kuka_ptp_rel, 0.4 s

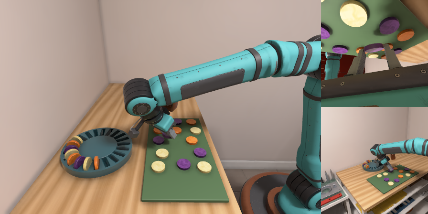R joints -5 14 91 -22 102 141, 697 -33 73, -41 -41 -81, 70 -71 0, 43. Base. Camera 757 516 455, -5 -89 -45, -100 5 1

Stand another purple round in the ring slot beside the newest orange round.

PTP_REL {A1 1.66, A2 0.33, A3 -4.73, A4 10.08, A5 -7.52, A6 1.82}
GRIP(39.0)
